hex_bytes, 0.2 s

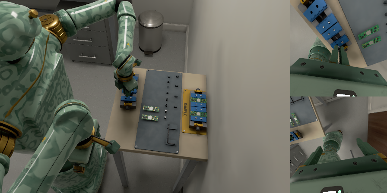R -148 649 228, 0 100 0, -13 0 -99, 110. L -75 871 594, 0 100 -1, 63 0 -78, 7. Base. Camera 1804, 1 83 55, 100 -1 0

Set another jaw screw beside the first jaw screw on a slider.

8008008008008008000007CB7D2861800800800FFF800800800
